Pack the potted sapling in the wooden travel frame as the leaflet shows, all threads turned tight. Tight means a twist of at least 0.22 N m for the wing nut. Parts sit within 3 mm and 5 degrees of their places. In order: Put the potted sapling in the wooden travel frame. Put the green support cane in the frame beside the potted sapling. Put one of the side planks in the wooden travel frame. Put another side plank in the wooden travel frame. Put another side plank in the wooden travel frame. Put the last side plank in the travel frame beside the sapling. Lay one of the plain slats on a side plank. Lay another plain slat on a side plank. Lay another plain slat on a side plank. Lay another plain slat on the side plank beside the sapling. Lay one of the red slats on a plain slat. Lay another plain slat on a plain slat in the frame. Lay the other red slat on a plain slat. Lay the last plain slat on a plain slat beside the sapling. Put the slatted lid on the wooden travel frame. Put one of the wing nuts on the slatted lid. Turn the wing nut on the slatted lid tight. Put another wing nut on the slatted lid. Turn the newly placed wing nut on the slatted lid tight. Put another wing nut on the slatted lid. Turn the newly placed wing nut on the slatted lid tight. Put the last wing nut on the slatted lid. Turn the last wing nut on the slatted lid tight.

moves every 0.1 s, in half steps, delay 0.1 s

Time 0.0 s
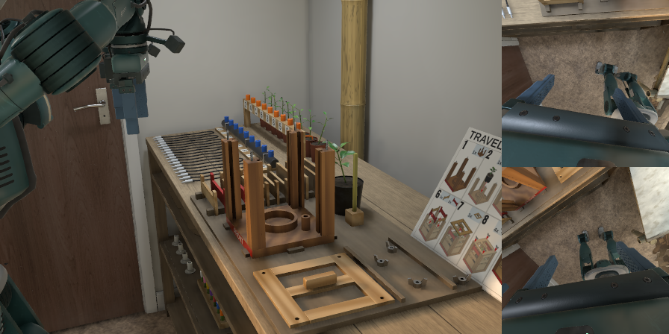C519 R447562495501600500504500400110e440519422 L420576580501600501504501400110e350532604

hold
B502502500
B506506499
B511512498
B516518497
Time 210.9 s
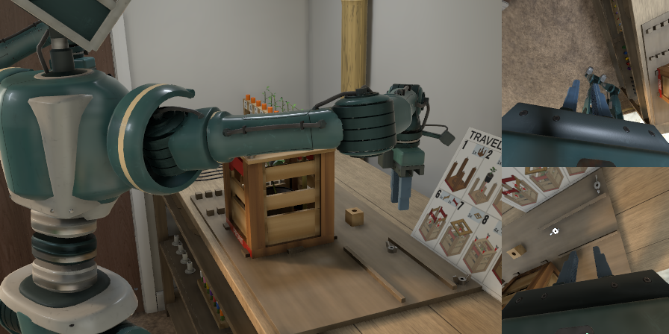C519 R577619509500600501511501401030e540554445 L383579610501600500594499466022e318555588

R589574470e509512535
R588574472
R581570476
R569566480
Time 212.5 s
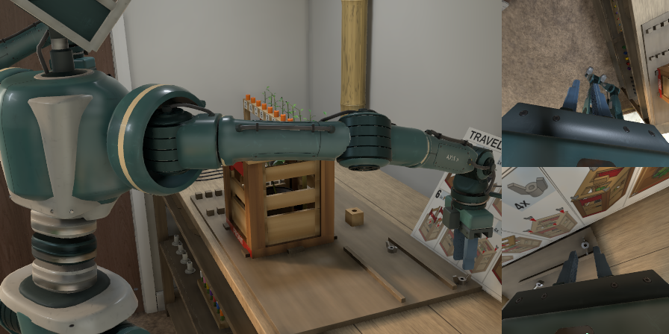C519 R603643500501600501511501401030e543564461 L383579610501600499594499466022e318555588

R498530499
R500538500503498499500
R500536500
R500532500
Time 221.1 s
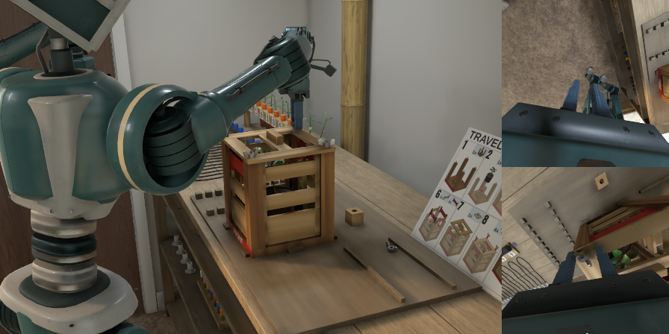C519 R530593594499600501509501400039e516542521 L383579610501600500594499466022e318555588

R525500473500498500500
R508500467e529480461
R494498464500498500500
R477498469500498500500
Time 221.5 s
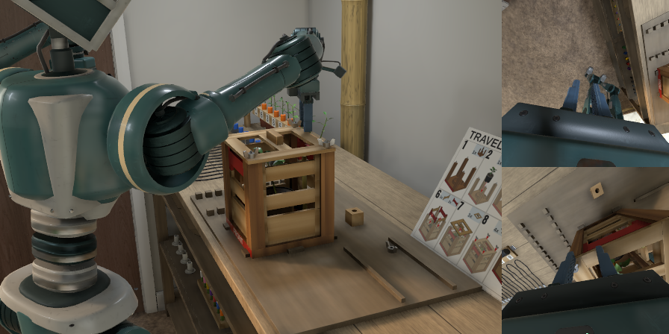C519 R532593588499600501510501401039e521539514 L383579610501600499594499466022e318555588

R466500477500496500500
R458500492
R456498504
R462498518499496502500
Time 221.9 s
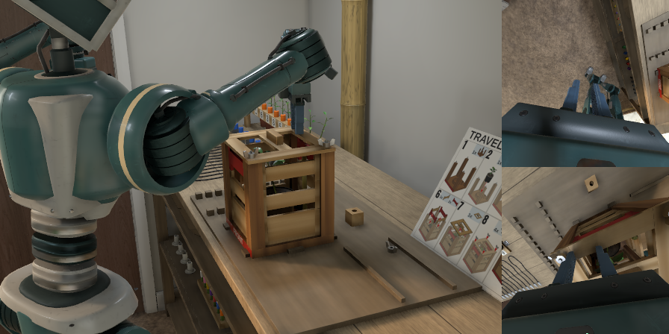C519 R524593586500600501512501401039e523537511 L383579610501600499594499466022e318555588

R475500527
R492500533500498500500
R504500536500498500500
R520500533500496500500
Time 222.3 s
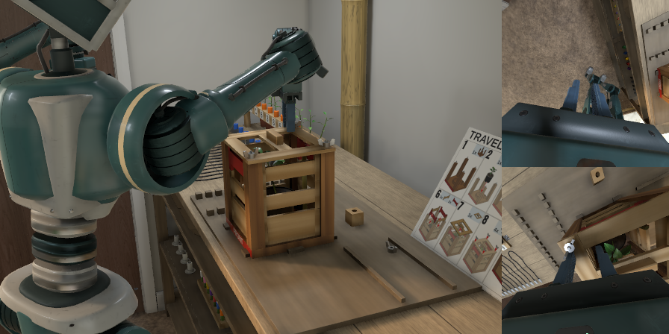C519 R522593592499600500513501401039e518539517 L383579610501600500594499466022e318555588

R534502525
R543502511500498500500
R546502497
R540502484501498498500
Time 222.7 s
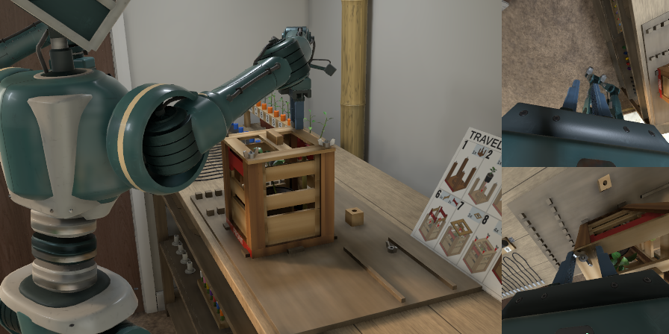C519 R530593595499600500516501401039e515543522 L383579610501600500594499466022e318555588

R528500474e525488473
R511498468500498500500e527480465
R496498464500498500500
R480500467500498500500
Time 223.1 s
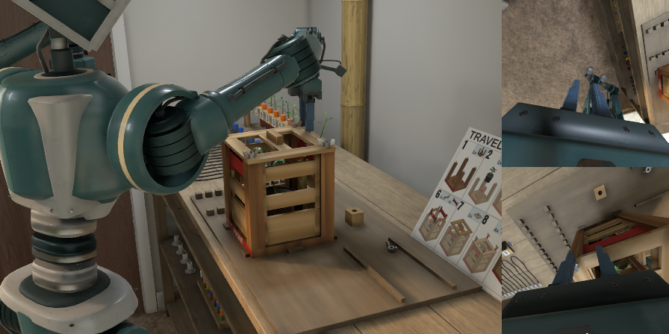C519 R533593589500600501517501401039e521539514 L383579610501600499594499466022e318555588

R466500475500498500500
R458498487499496502500
R456498499
R463500514
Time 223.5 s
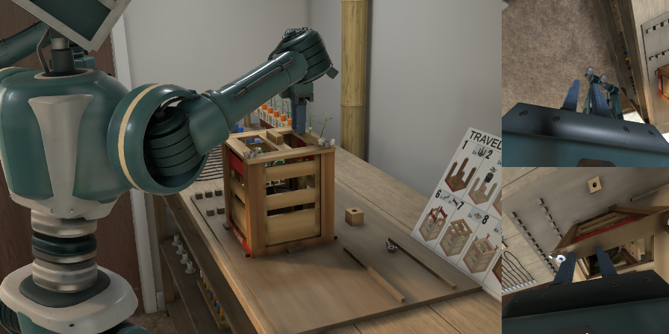C519 R525593586499600501519501402039e523537511 L383579610501600499594499466022e318555588

R474500527500498500500
R488500534500496500500
R500500536
R518500532500498500500
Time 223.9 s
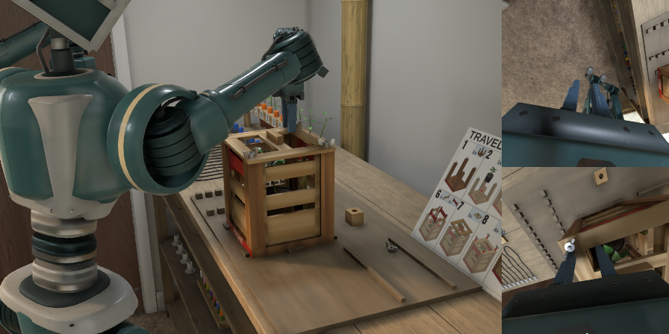C519 R522593592499600500521501402039e518539517 L383579610501600500594499466022e318555588

R533500527500498500500
R544502513500498500500
R546502502501498498500
R539502486501498498500
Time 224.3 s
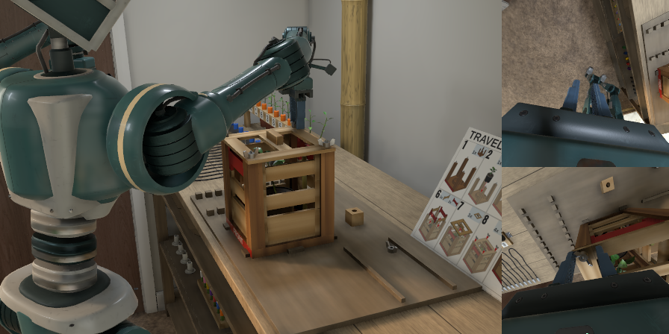C519 R530593595499600500522501403039e515543522 L383579610501600500594499466022e318555588

R528500476500498500500e522490474
R514498467500498500500e530480464
R500498464500498500500
R482500466500498500500
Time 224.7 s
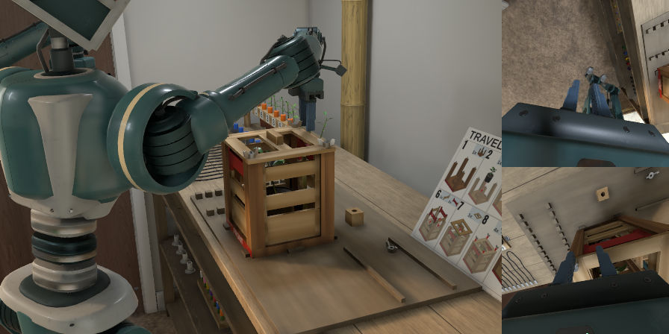C519 R533593589499600501524501403039e521540515 L383579610501600499594499466022e318555588

R469500474500498500500
R460500486500496500500
R456498497
R460498511
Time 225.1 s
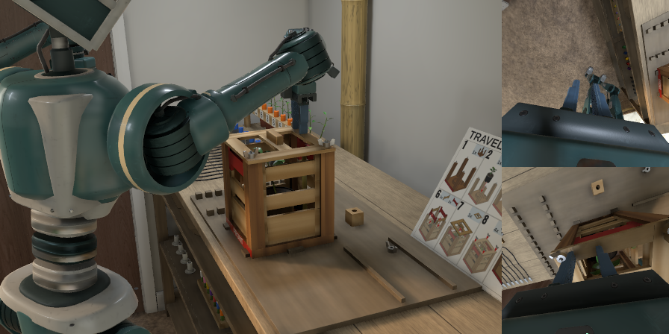C519 R526593586499600501526501403039e523538511 L383579610501600499594499466022e318555588

R470500523500498500500
R487502531500496500500
R500500536
R518500532500496500500
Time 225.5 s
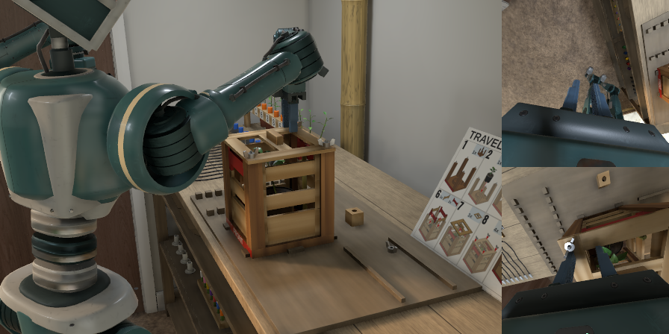C519 R522593592500600501527501404039e519539517 L383579610501600500594499466022e318555588

R530500523500498500461
R521502518
R509500516500500500500
R503500510
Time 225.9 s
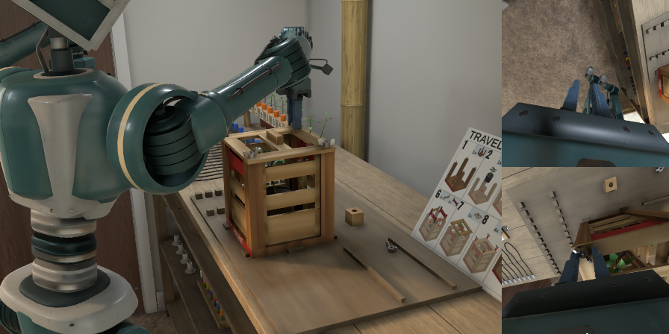C519 R526593596499600500529501404017e514542522 L383579610501600500594499466022e318555588

R502500501500506500500
R502500501501538498500e498494499
R502500501500570500500
R502500501500586500500
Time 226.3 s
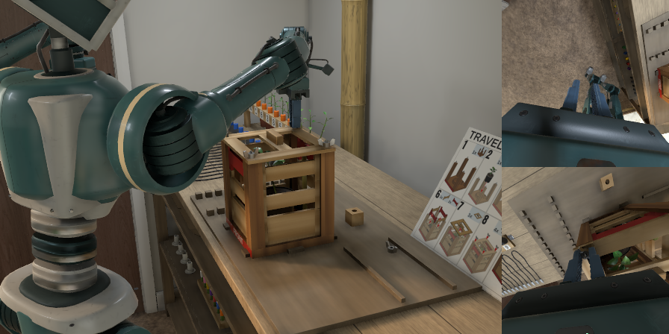C519 R526593596499600500503500400015e514542523 L383579610501600499594499466022e318555588

R502500501500590500500e496490499
R502500501500590500500
R500500500500584500500
R502500501500556500500
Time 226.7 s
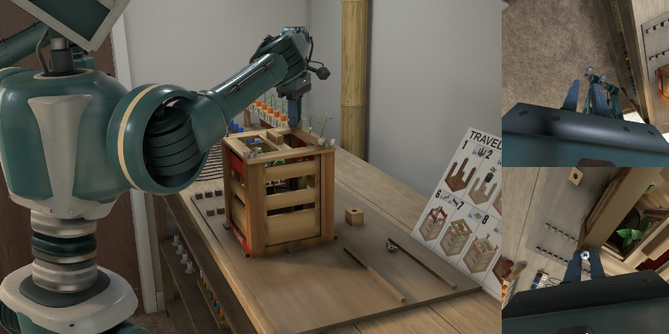C519 R526593596499600501443500418016e513541522 L383579610501600499594499466022e318555588

hold
hold
hold
hold
R502500501500492500514
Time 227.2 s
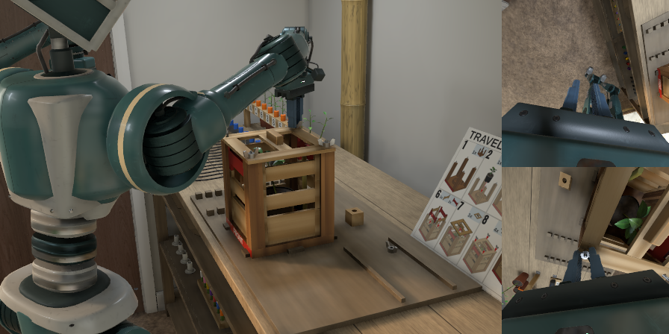C519 R526593596499600501436500423016e513541522 L383579610501600500594499466022e318555588

R502500501500484500500
R502500501501488498500
R502498501
R502482501500498500500
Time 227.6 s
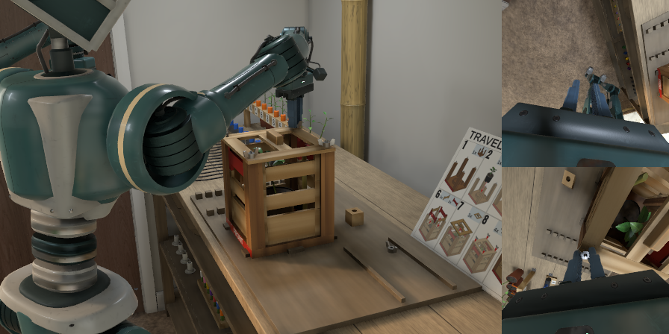C519 R526593596499600501443500418015e513541522 L383579610501600500594499466022e318555588

R502466501500500500513
R505466498
R515476488
R538486475
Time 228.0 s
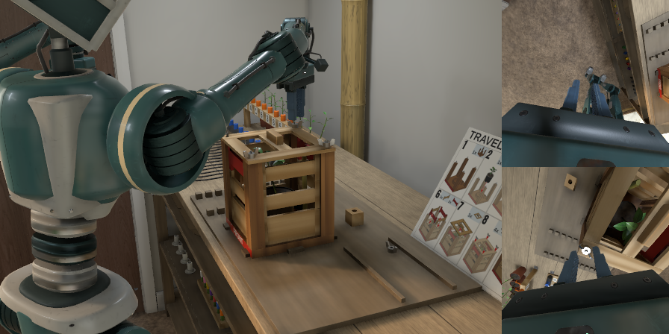C519 R528587595499600501443500418028e513539522 L383579610501600499594499466022e318555588

R560494462e531488466
R567502454500506500500
R565508453500510500500
R564516452500514500500
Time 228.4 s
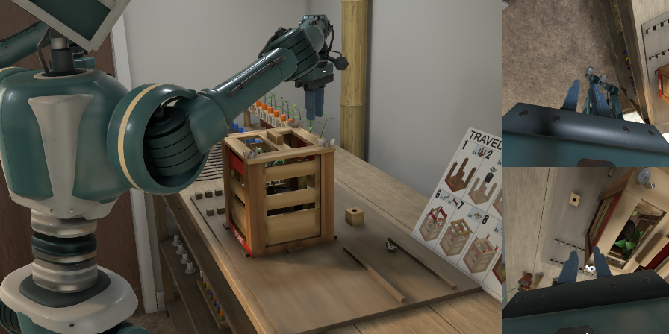C519 R541587586499600501440501420028e521537514 L383579610501600500594499466022e318555588

R562520450500516500500
R559526449501516498500
R554532449501518498500e532502456
R548540449500520500500
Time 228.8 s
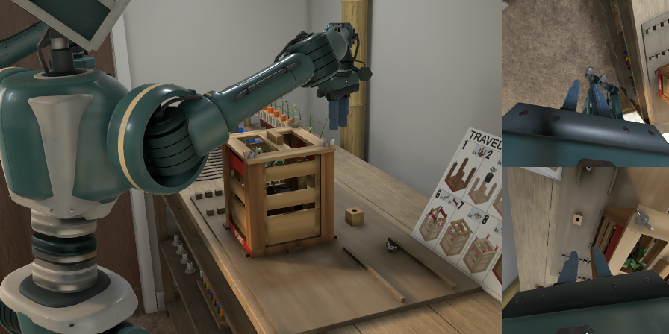C519 R554592575500600502430501429028e529538504 L383579610501600499594499466022e318555588

R543544450500522500500
R537552449500522500500
R533556448500522500500
R531558449500522500500
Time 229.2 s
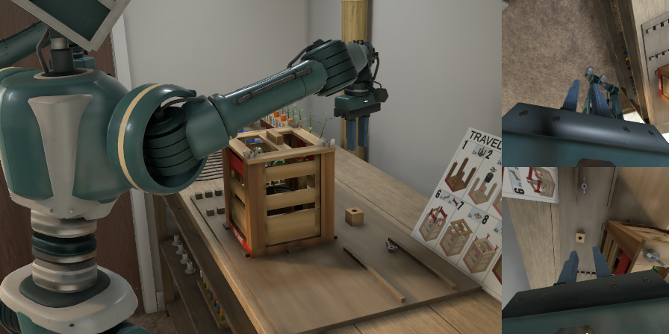C519 R562603563500600502419501441028e535542493 L383579610501600499594499466022e318555588

R527560452500522500500
R523562453500520500500e517518464
R523562453500520500500e515520463
R520562454500518500500e516530461
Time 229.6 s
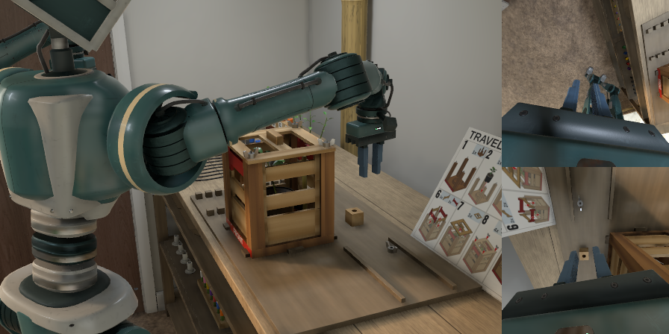C519 R567617553500600502411501455028e539546485 L383579610501600499594499466022e318555588

R520562454500516500500e515534463
R522562455500516500500e511530468
R522564455501514498500e509526469
R520566456501510498500e507526473
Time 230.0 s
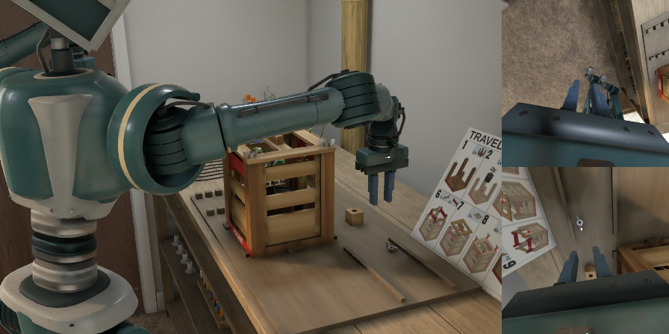C519 R572631543501600502406502466028e541553477 L383579610501600499594499466022e318555588

R519566458e505526479
R513554469
R508538484
R502520494
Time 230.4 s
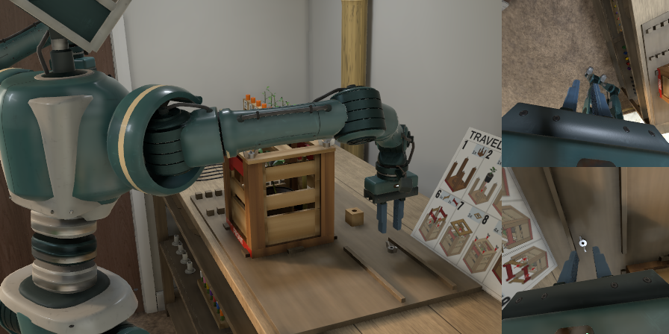C519 R575642536501600502405502467028e542558474 L383579610501600500594499466022e318555588

R501506498
hold
hold
R500500500
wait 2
R499514502499502502500
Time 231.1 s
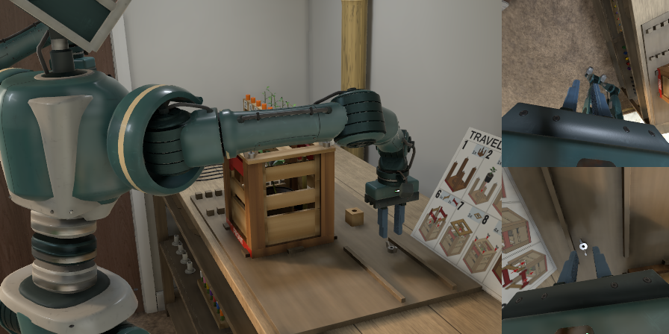C519 R575643536502600502405502467028e542559474 L383579610501600500594499466022e318555588

R501528503
R501536503
R499536502
R499532502
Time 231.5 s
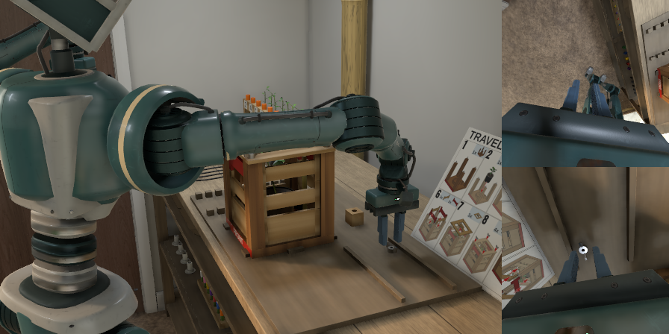C519 R575650536501600501405501468028e542563477 L383579610501600499594499466022e318555588

R500526500500500500472
R500514500
R500504500
hold
